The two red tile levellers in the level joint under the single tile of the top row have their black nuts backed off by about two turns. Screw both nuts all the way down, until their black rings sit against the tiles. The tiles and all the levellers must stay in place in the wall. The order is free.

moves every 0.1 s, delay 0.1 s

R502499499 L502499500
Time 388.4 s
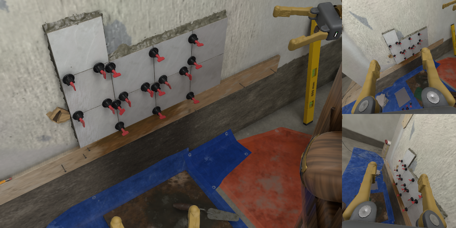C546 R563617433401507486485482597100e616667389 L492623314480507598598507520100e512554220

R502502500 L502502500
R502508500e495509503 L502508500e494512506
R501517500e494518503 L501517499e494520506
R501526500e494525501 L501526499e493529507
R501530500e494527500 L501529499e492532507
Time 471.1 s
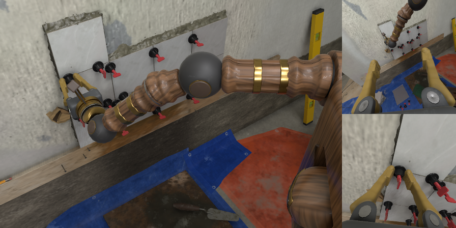C546 R426663440446500584584499554023e517614386 L492645314480507598598507520100e513577220

R505498498
R506497496
R506497496493500511500
R506497496481500530500
R506497496470500547500
R506498497465500556500
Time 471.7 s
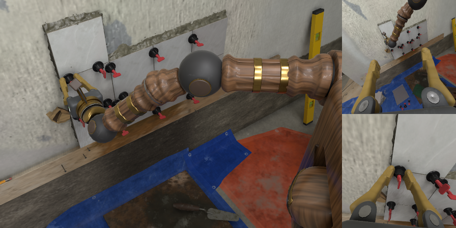C546 R426663440445501584583514554023e517613386 L492645314480507598598507520100e512577220

R506498497463501560500
R506499497462501560500e502521508
R506499497462501561500e503522508
R506499498462500561500e502522508
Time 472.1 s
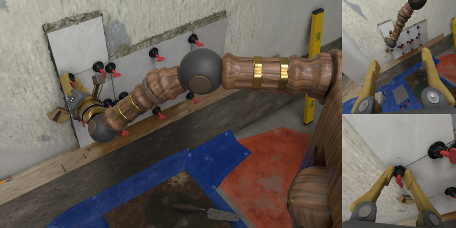C546 R426662439445500584550580533023e517613388 L492645314480507598598507520100e512577220

R505499498462500561500e502523506
R505499498461500560500e501522507
R505499498461500560500
R505499498461500560500
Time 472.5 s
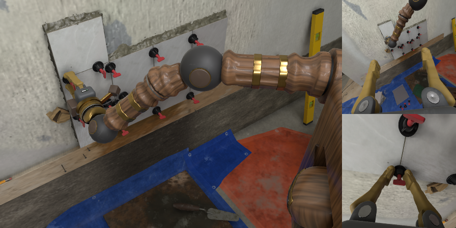C546 R426662439445500584483598489022e518614392 L492645314480507598598507520100e512577220

R505499498462500560500
R505499498462500560500
R504499498462500560500
R504499498461500560500
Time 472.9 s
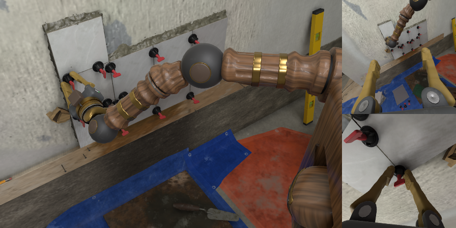C546 R426662439445500584428551453022e518614394 L492645314480507598598507520100e512577220

R504499498468500550500
R504499498480500531500
hold
hold
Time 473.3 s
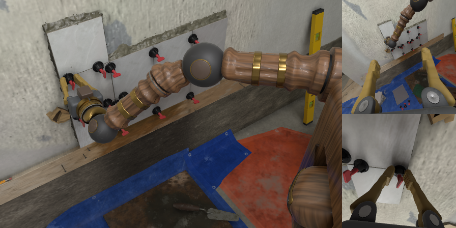C546 R426663439446500584417484446022e519615396 L492645314480507598598507520100e512577220

hold
hold
R504499498500500500514
hold
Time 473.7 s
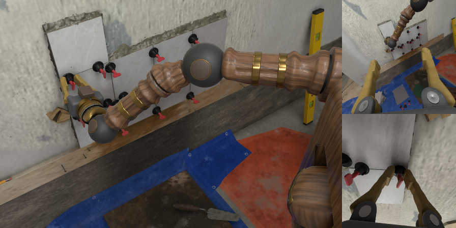C546 R426663439446500584418480447022e519616397 L492645314480507598598507520100e512577220

hold
hold
R504497500502500497500e501520497
R504498500512500481500
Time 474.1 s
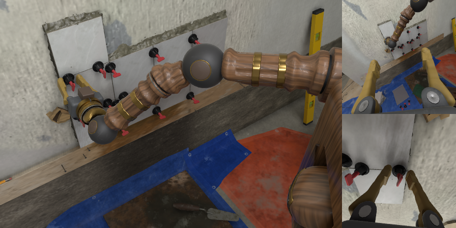C546 R426663439446500584418480447036e519616396 L492645314480507598598507520100e512577220

R505498501523500462500
R504498500532500449500
R503497499535499444500
R503498499536499442500
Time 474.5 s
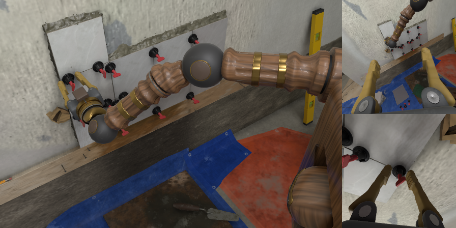C546 R426663439446500584420530448036e519615396 L492645314480507598598507520100e512577220

R504498500537500442500
R504498500537500442500e499519489
R504498500537500442500e499520491
R504498500537500442500e500519492
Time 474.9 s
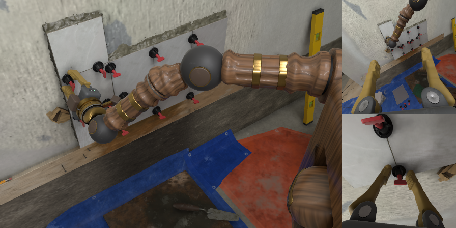C546 R426663439445500584463590476036e518614392 L492645314480507598598507520100e512577220

R504498500537500442500e500520492
R504498499537500442500
R503498499536500442500
R503498499536500442500
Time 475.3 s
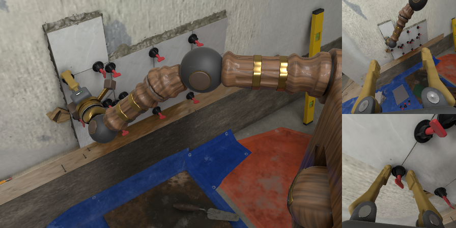C546 R426663440445500584529594519036e518614390 L492645314480507598598507520100e512577220

R504498500537500442500
R504498499537500442500
R504498500535500445500
R504498499525500461500
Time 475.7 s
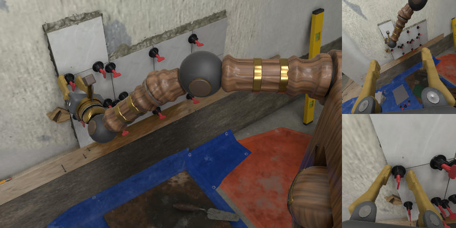C546 R426663440445500584577539550036e517614387 L492645314480507598598507520100e512577220

R504498499513500479500
hold
hold
hold
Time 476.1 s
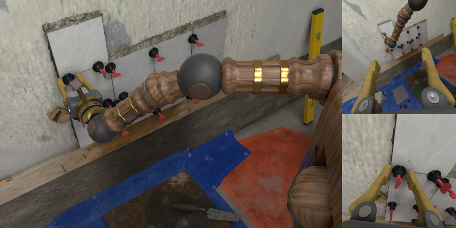C546 R425663440446500584584509554036e517614385 L492645314480507598598507520100e512577220

hold
R505498499500500500474
hold
hold
R504498499
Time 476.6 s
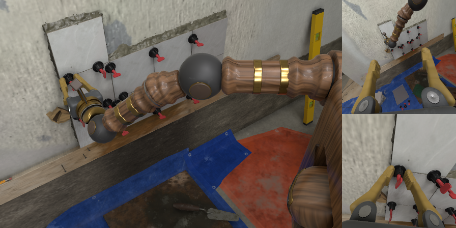C546 R426663440446500584584509554023e517614385 L492645314480507598598507520100e512577220

R504498499506500490500e501522505
R504498499518500471500
R505498499522500464500
R506497497516500474500
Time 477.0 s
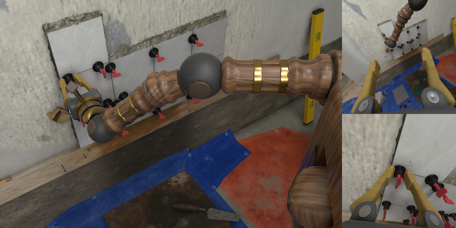C546 R426663440446500584583487554023e517614386 L492645314480507598598507520100e512577220

R506497495501500498500
R506497496484500526500
R505498496471500546500
R505498496464500557500
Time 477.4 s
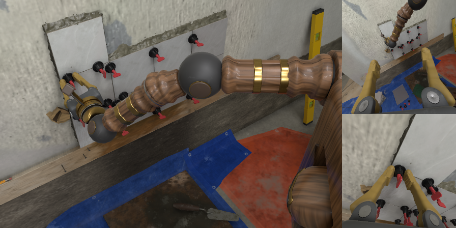C546 R426663440446500584584489554023e517613385 L492645314480507598598507520100e512577220

R505498497462500560500e502519509
R505498497462500561500e502521510
R505498497462500561500
R505498498461500561500
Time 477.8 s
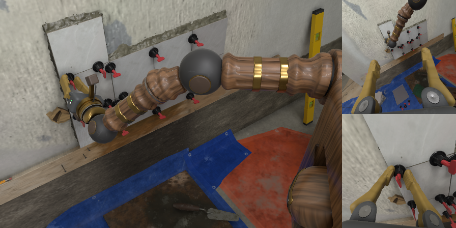C546 R426663439446500584564565541022e517613388 L492645314480507598598507520100e512577220

R505497498461500561500
R504497498461500561500
R504497498461501561500
R504497498461500561500e502522507
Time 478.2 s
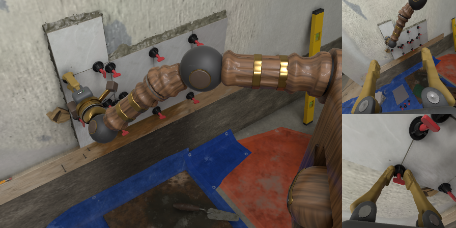C546 R426663439445500584503600501022e518613390 L492645314480507598598507520100e512577220

R504498498462500561500e504522507
R505498499462500561500e503522507
R505498499462501561500e502525504
R505497499462501561500
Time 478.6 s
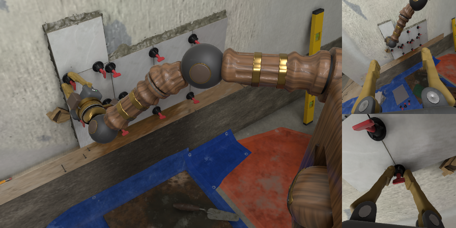C546 R426663439445500584440569460021e518614394 L492645314480507598598507520100e512577220

R504497500469501550500
R504498501481500531500
hold
hold
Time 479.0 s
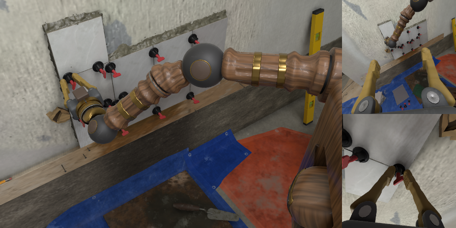C546 R426662439446500584417514446019e519615396 L492645314480507598598507520100e512577220

hold
hold
R504498500500500500517
hold
hold
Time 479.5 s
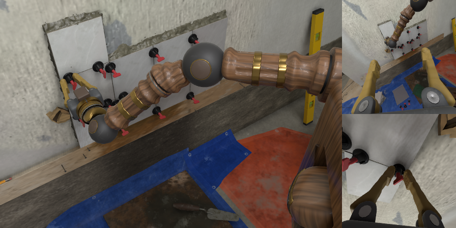C546 R426663439445500584417512446026e519615396 L492645314480507598598507520100e512577220

hold
R504498499501500497500
R503498499511500481500
R503498499522500464500
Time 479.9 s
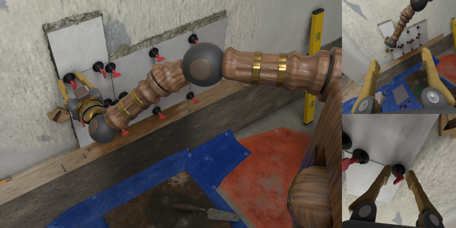C546 R426663439445500584417515446036e519615397 L492645314480507598598507520100e512577220

R503498500531500451500
R504498500534500446500
R504498500535500445500e500518490
R504498499535500444500e499520492
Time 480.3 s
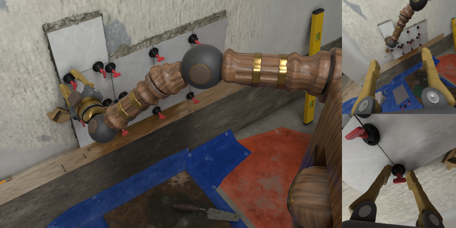C546 R426663440446500584442572462036e518614394 L492645314480507598598507520100e512577220

R504499500535500444500
R503499500535500444500
R503498500535499444500
R504498500535499444500
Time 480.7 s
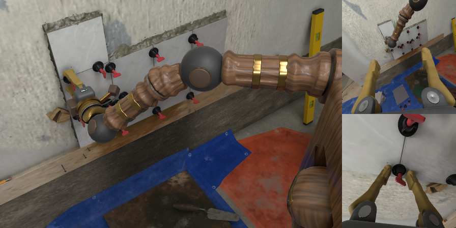C546 R426663440446500584501600500036e518614392 L492645314480507598598507520100e512577220

R504498500535500444500
R504498499536500444500
R503498500535500445500
R503498499533500447500e501523497
